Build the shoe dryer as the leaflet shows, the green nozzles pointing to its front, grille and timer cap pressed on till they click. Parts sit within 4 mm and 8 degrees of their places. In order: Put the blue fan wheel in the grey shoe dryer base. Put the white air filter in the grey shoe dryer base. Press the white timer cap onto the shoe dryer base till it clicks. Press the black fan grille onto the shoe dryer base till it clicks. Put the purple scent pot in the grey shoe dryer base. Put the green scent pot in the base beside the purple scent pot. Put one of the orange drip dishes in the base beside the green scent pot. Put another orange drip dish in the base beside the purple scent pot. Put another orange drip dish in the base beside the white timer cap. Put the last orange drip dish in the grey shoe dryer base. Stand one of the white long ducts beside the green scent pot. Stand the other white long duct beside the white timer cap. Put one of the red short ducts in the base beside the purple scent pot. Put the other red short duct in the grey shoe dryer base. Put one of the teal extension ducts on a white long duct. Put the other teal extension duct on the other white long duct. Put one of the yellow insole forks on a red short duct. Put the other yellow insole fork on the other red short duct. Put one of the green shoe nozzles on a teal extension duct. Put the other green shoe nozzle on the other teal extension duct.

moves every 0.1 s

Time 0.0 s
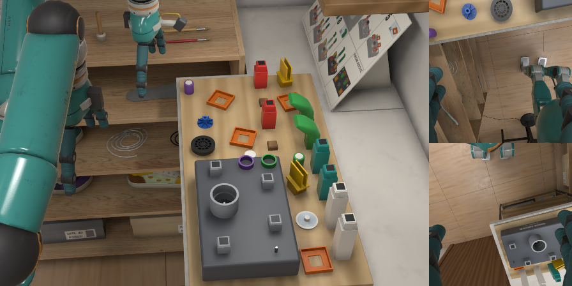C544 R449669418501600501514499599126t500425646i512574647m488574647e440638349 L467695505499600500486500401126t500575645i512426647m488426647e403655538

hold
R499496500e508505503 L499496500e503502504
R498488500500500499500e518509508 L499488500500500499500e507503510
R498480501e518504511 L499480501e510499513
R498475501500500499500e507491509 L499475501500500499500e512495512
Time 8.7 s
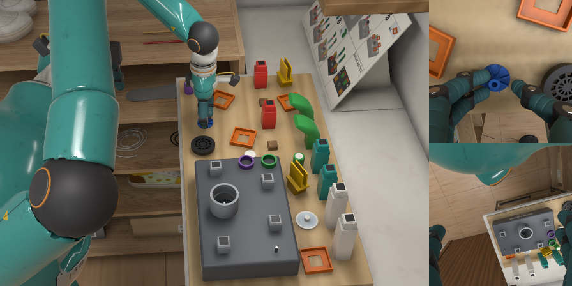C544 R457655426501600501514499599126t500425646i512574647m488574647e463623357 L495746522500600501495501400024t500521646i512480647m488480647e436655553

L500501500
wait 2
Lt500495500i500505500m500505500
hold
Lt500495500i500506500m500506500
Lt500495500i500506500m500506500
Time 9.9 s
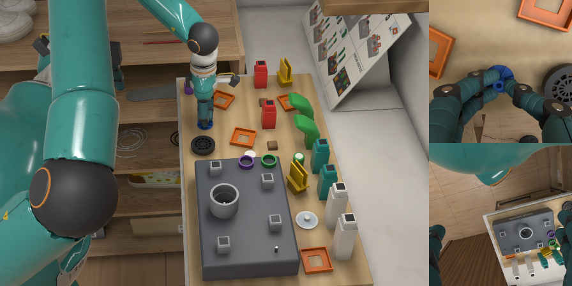C544 R457655426501600501514499599126t500425646i512574647m488574647e463623357 L495747522500600502495502400005t500512646i512491648m488490648e436655553

L500501500t500495497i500503497m500505497
L500500500t500494497i500502498m500504498
L500497500t500494498i500504499m500505499
L500495500t500495499m500504499
L500493500
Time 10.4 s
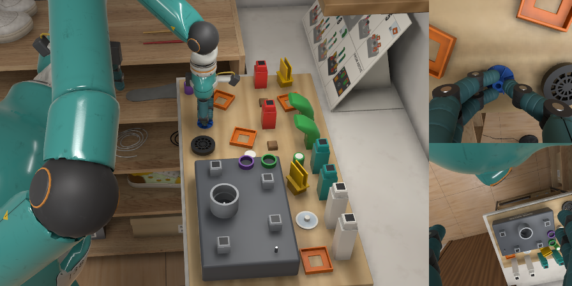C544 R457655426501600501514499599126t500425646i512574647m488574647e463623357 L495746522500600502495502400003t500511646i512491647m488491647e435655553

L500494500
hold
hold
hold
L501490497500501500500
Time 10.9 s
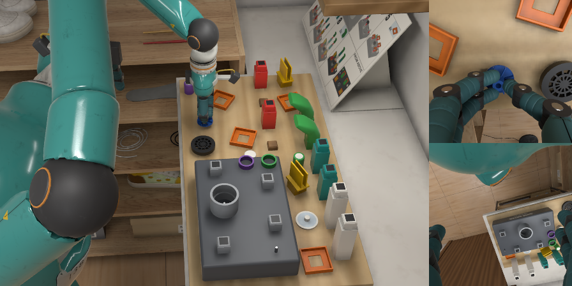C544 R457655426501600501514499599126t500425646i512574647m488574647e463623357 L495744522500600502495502400003t500511646i512491647m488491647e435655553

L501481492500502500500
L502477484500502500500
L503476476500503500500
L504476467500504500500
L505478460500504500500
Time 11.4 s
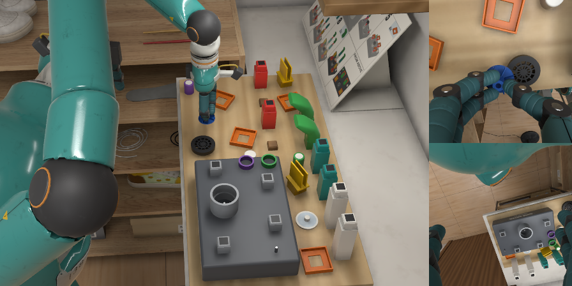C544 R457655426501600501514499599126t500425646i512574647m488574647e463623357 L496732511501600502490502401003t500511646i512491647m488491647e437656553

L507481456500504500500
L507483454500505500500t500495498
L507485453500505500500e551524491
L507486453500505500500
L507486452501505500500
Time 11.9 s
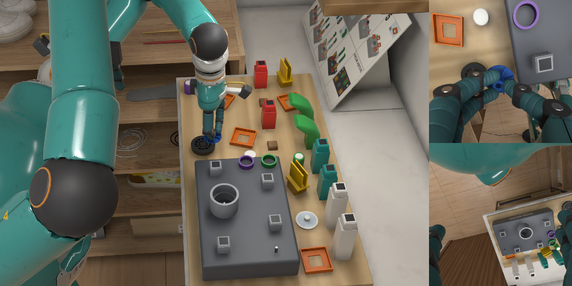C544 R457655426501600501514499599126t500425646i512574647m488574647e463623357 L500722483501600502480502402003t500511646i512491647m488491647e463668549

L506487453500505500500
L507487453500505499500
L507487453500505499500e545505461
L506489454500504500500e539500459
L506492456500504500500e532495460
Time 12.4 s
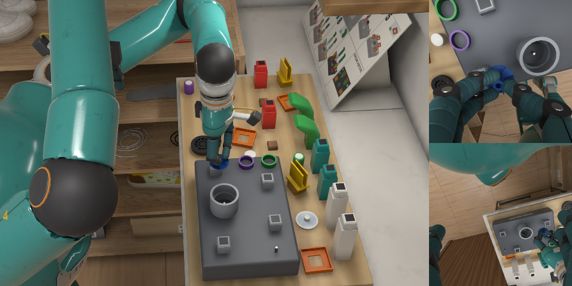C544 R457655426501600501514499599126t500425646i512574647m488574647e463623357 L504715457502600503472503404003t500511646i512491647m488491647e489673530

L505497462500503500500e523492466
L504502469500503500500e517495473
L503508479
L502512488499501499500
L501507495499501499500
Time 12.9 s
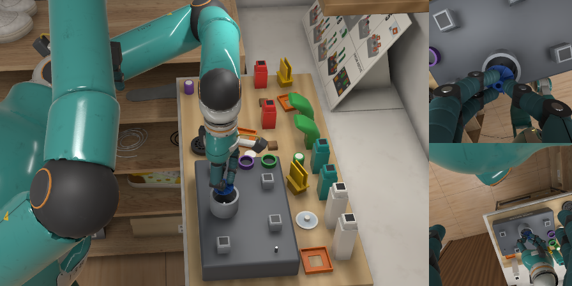C544 R457655426501600501514499599126t500425646i512574647m488574647e463623357 L506718444503600503468504405003t500511646i512491647m488491647e497672516

L500503499
hold
hold
L502503499500499501500
L502506498501499502500
L501507499
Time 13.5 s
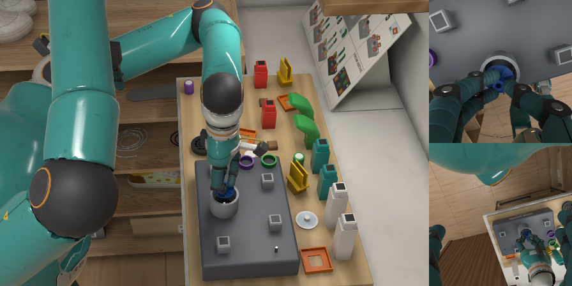C544 R457655426501600501514499599126t500425646i512574647m488574647e463623357 L506719444501600503468504405003t500511646i512491647m488491647e498674515

L501506500
L500505500
L500504500
L500505500
L500505500
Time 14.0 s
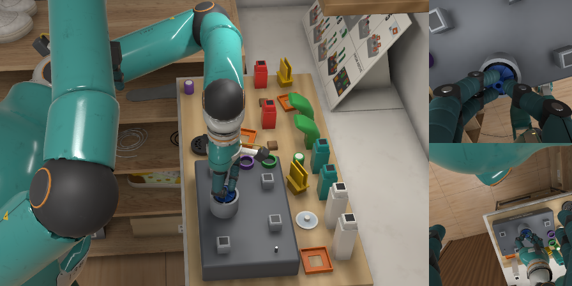C544 R457655426501600501514499599126t500425646i512574647m488574647e463623357 L506722444501600504468504405003t500511646i512491647m488491647e498675515

L500505500
L500504500
L500504500
L500504500
L500503500
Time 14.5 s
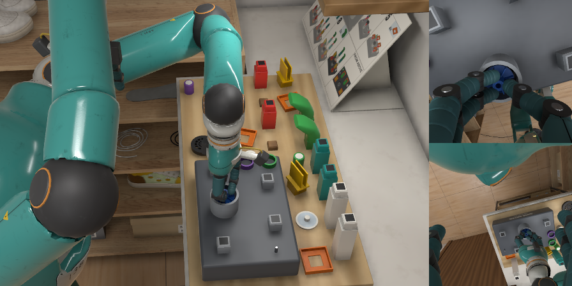C544 R457655426501600501514499599126t500425646i512574647m488574647e463623357 L506725444501600504468504405003t500511646i512491647m488491647e498676516

hold
hold
L499501500
L499502500
L499502500m500503499
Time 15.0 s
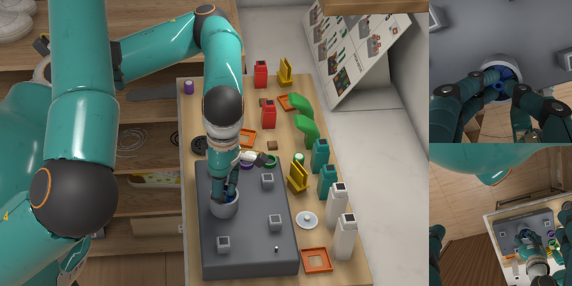C544 R457655426501600501514499599126t500425646i512574647m488574647e463623357 L506726444501600504468504405003t500511646i512491647m488491647e498677516

L500501500
hold
hold
Lt500496498i500503498m500502499
Lt500499500i500501500m500501500
Lt500501500i500499500m500499500
